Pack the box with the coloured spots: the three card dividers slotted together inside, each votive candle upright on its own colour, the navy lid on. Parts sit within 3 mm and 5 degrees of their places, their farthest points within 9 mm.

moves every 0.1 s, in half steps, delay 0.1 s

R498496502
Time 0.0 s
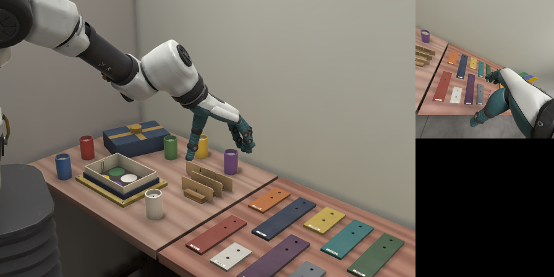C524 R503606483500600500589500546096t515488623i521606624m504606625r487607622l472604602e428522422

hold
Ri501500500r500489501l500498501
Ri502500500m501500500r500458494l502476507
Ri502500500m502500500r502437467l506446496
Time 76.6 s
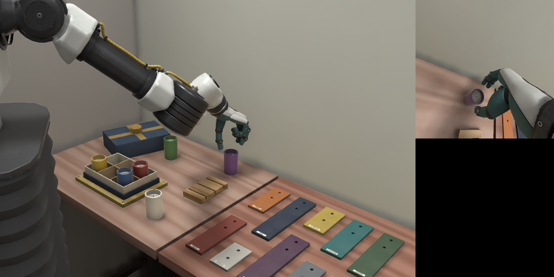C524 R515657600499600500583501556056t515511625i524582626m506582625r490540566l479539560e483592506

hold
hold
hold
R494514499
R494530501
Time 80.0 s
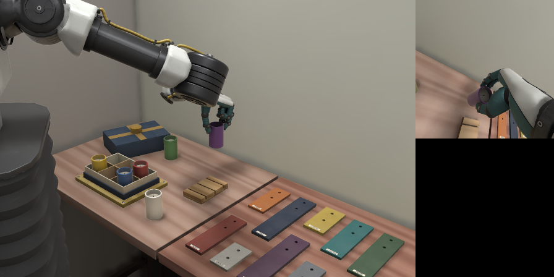C524 R501644598501600500574499567038t515519624i524572626m506573625r490543556l478541551e494575503

R389496484500464502500
R389498480500462500500
R388498478500462500500
R390496476500464500500
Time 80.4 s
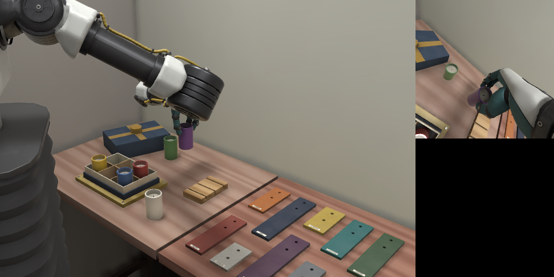C524 R478644595501600500554500584038t515519624i524572626m506573625r490543556l478541551e490583497

R388496472500464502500
R392498468500464502500
R393498464500462500500
R395498462500462500500
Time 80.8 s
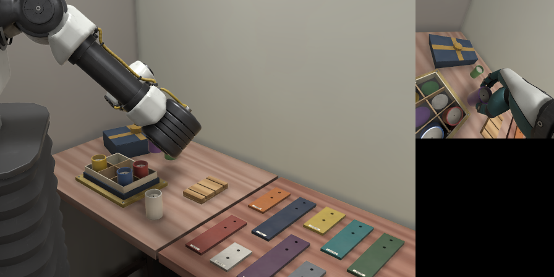C524 R456644588500600500531500595038t515519624i524572626m506573625r490543556l478541551e477600489

R395498458500462500500
R397496459500462500500
R417504464500468500500
R444518479500480502500
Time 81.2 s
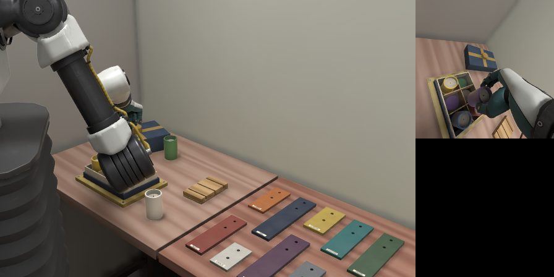C524 R435644580501600500505500600038t515519624i524572626m506573625r490543556l478541551e453615480

R473522490498490500500
R490512497
hold
R498498502500500502500
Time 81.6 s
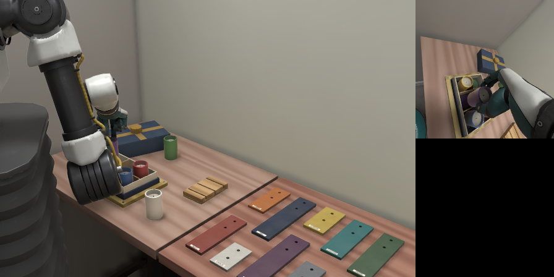C524 R427647576501600500495500600038t515519624i524572626m506573625r490543556l478541551e441619476

hold
R496496500500500500500
hold
hold
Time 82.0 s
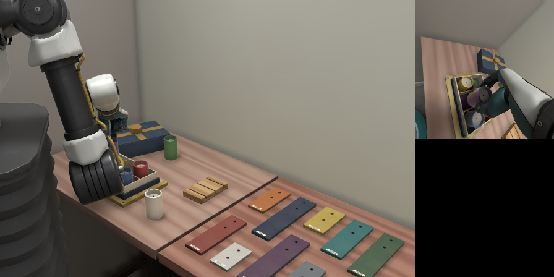C524 R428647576500600500495500600038t515519624i524572626m506573625r490543556l478541551e442618476

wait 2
R498498502
R498498504
R498498504
hold
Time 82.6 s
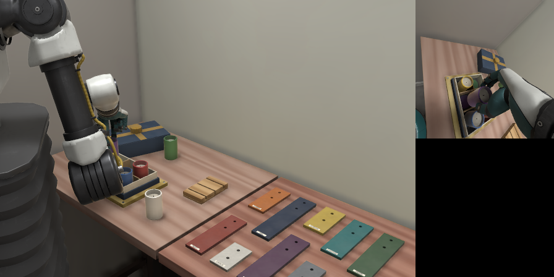C524 R427647577500600500495500600038t515519624i524572626m506573625r490543556l478541551e442619476

hold
R496514500
R494534499
R494554499
R496564502t500515497
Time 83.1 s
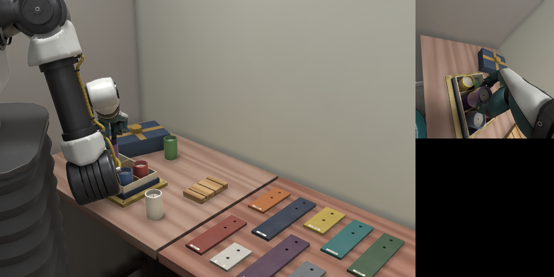C524 R427651577500600500495500600038t515519624i524572626m506573625r490543556l478541551e440619476

R498560502
R498550500
R498532500
R498520500
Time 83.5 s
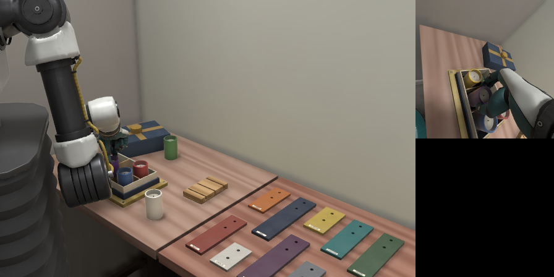C524 R427664577500600500495500600038t514519624i524572626m506573625r490543556l478541551e436619474

hold
hold
hold
Rt500508499i499496499m500496499
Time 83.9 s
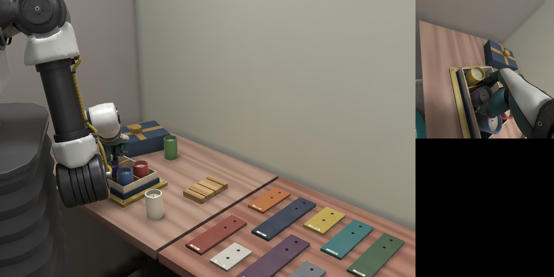C524 R427667577500600500495500600038t514519624i524572626m506573625r490543556l478541551e436619473

Rt499500500i500499500m500499500
Rt500498500i500502500m500502500
Rt500496500i500504500m500504500
Rt501495500i500509500m500507500r500499502l500499501
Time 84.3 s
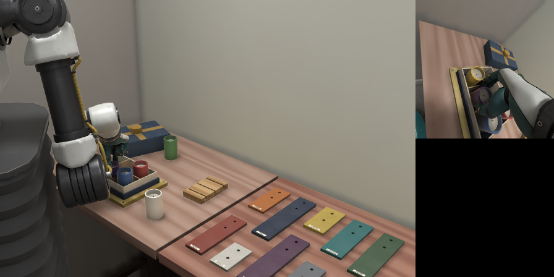C524 R427666577500600500495500600042t514517624i524573626m506574625r490543556l478541551e436619473

Ri500507500m500505500r501497503l501498505
Rt501499500i500503500r500498506l500499504
R498486500r500499504
R498464500l500500502
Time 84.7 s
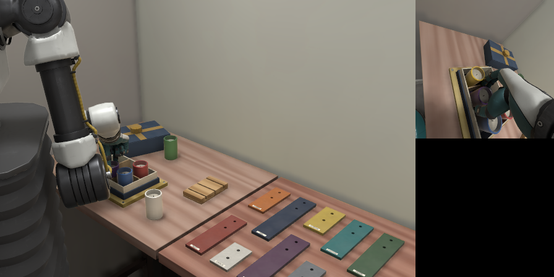C524 R427666577500600500495500600052t515513624i524580626m506580625r490540561l478540555e436619473

R507448493500508500500t500498500i500502500m500502500r500500502
R518444480500522500500r500500502l501500502
R527456466500532500500r500500502
R532476461500538500500r500500502l501500502
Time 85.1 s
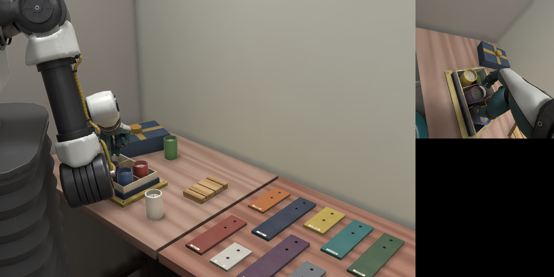C524 R429658575500600500501500600054t515512624i524581626m506581625r490540563l478540557e438618472

R534492459500540500500r500500502l500500502
R536498461500540498500r500500502
R536500461498540498500
R534500461498540500500l501499501
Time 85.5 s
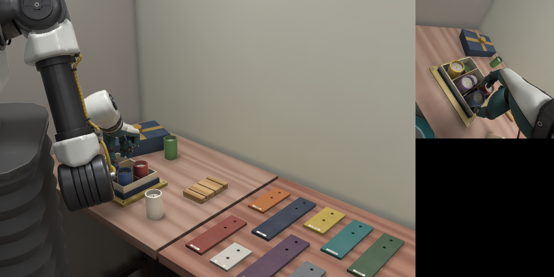C524 R436655566500600501529499596056t515511624i524582626m506582625r490540565l478540559e440615464

R534498461500540500500
R534498461500540498500
R536498459498540498500
R534498459498540500500
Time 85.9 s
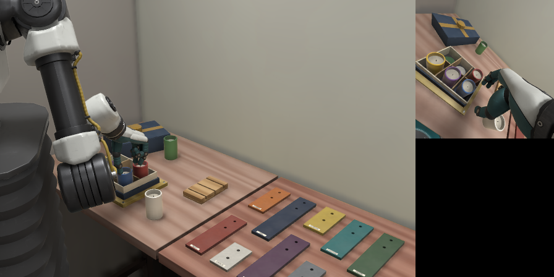C524 R445655557500600500558500581056t515511624i524582626m506582625r490540566l479539560e442611458

R536498461500538500500
R534498461500538500500
R534498461498540498500
R534498461498540498500
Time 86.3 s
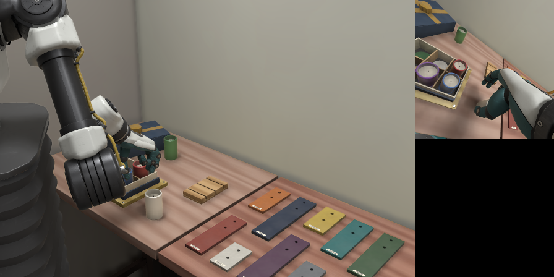C524 R453655548500600500578500562056t515511624i524582626m506582625r490540566l479539560e447607454

R534498461500538500500
R533498463500538500500
R527508468498532500500
R518522480498522500500
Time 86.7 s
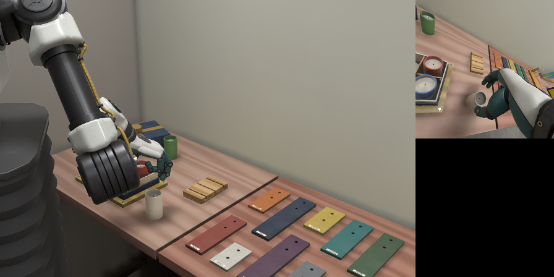C524 R460655540500600500592500538056t515511624i524582626m506582625r490540566l479539560e454602452

R507526491500512500500
R500514498
hold
hold
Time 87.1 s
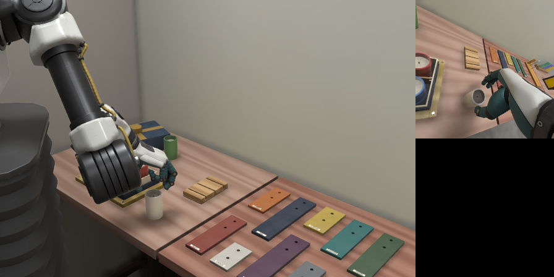C524 R462659538500600500595500531056t515511624i524582626m506582625r490540566l479539560e454602452

R498514502
R498530502
R498536502
R498532502t500505500i500495500m500495500
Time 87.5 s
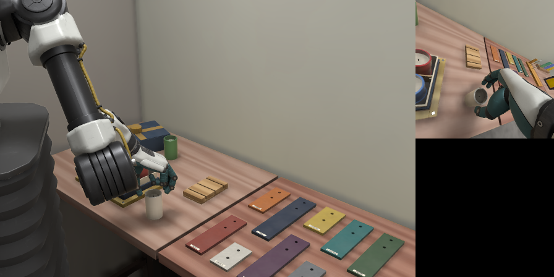C524 R462663538500600500595500531056t515511624i524582626m506582625r490540566l479539560e453603452

R498520502
R498508502t500505500i500495500m500495500
Rt500504500i500494500m500495500
Rt500504500i500494500m500495500
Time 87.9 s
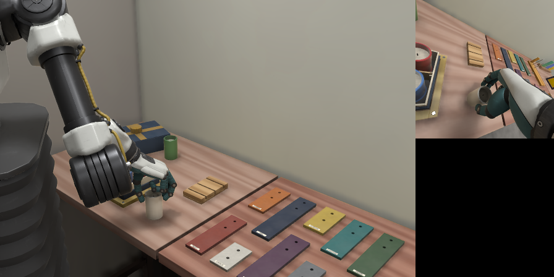C524 R463667538500600500595500531045t515516624i524576626m506576625r490540566l479539560e450604452

Rt500504500i500493500m500495500
Rt500501500i499498500m500499500
Rt501507499i499497499m500498499r500500499l500500499
Rt501513498i499495498m500495498r500500497l500500497
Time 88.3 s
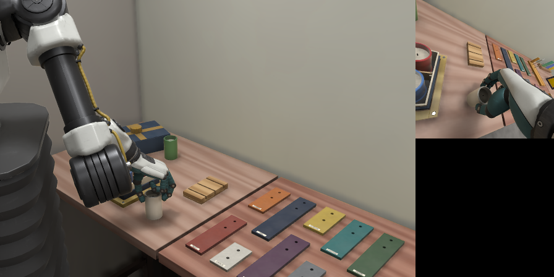C524 R463667538500600500595500531040t515517625i524572626m506573626r490540566l479539560e450604452

R496496500t501515497i499493498m500494498l501500497
R496482502i499492498m500494498r500500497
R498462502t501515497i499491498m500493498r500500497l501501497
R498434504
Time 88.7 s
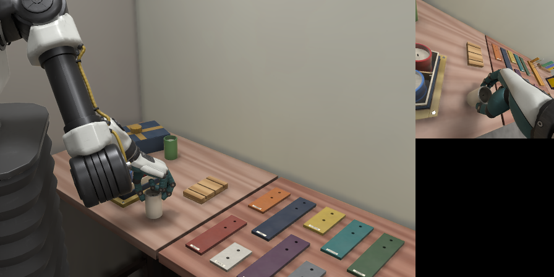C524 R462666538500600500595500531038t515519624i524572625m506573625r490540563l479539557e451604452

R498406504r500500497l500500498
R491398513498492498500r500500497l500500498
R483416529498478498500
R476448544500468500500
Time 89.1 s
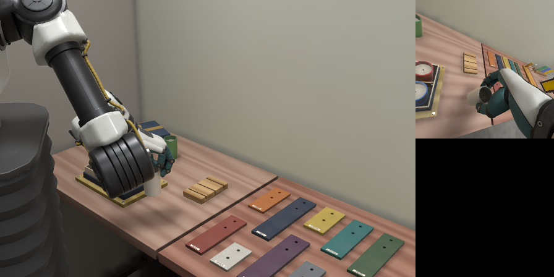C524 R462648540500600500594500535038t515519624i524572625m506573625r490540559l479540553e460599453

R471474554500462500500r500501498l500501498
R469492555500460500500
R471496556500460500500
R471496554500460500500r499501499l500501499
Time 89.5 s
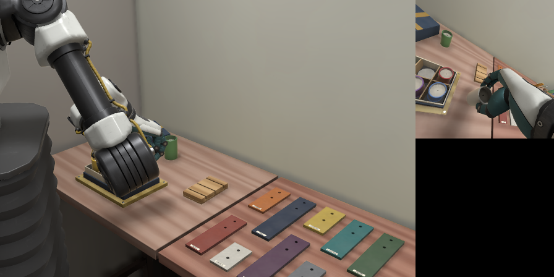C524 R457644550500600500581500559038t515519624i524572625m506573625r490541557l479541551e461602458

R471498554500460500500
R469498553500460500500
R469496553500460500500r500502499
R471496554502462500500
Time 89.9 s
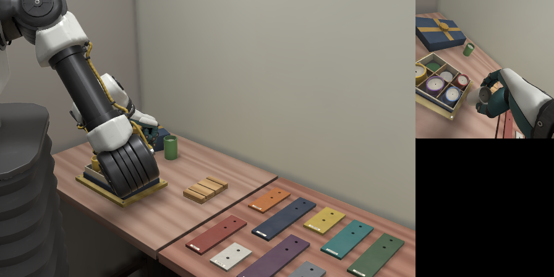C524 R451644561500600499561500579038t515519624i524572625m506573625r490541556l478541551e461606465

R471496556502462500500
R471498556500460500500
R471496554500460500500
R471496552500462500500
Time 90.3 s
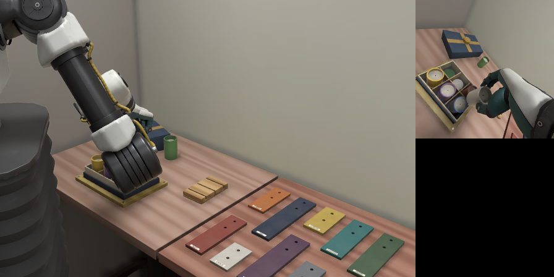C524 R446644572501600500536500593038t515519624i524572625m506573625r490543556l478541551e461609472

R471496554502460500500
R471496554502460500500
R471496554500462500500
R474504544500468502500
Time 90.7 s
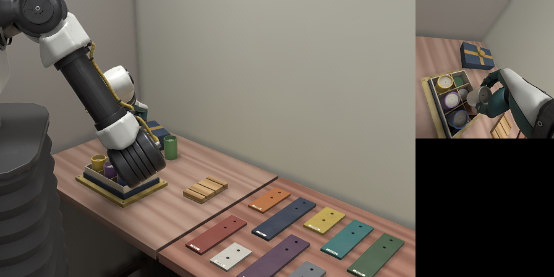C524 R440644583501600500508500600038t515519624i524572625m506573625r490543556l478541551e462611482

R481518530500478502500
R491522515500488500500
hold
hold
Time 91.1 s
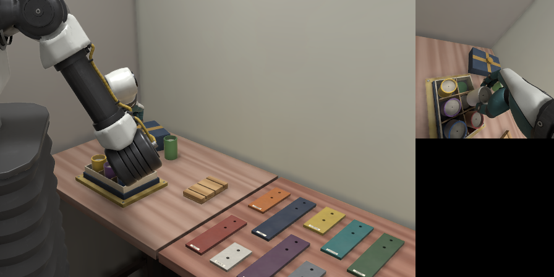C524 R437648588500600500494500600038t515519624i524572625m506573625r490543556l478541551e459613488

hold
hold
R496514502498500498500
R496534502496500496500
